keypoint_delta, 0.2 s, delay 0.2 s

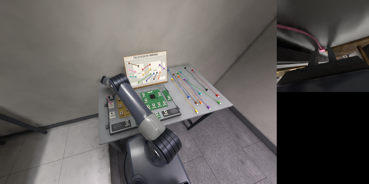R -123 707 597, 70 70 12, -17 0 99, 29. Base. Head -15 51. Camera 723, 0 78 63, 100 0 0

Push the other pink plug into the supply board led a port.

R500504500495499527505500471 B500500500 E500500
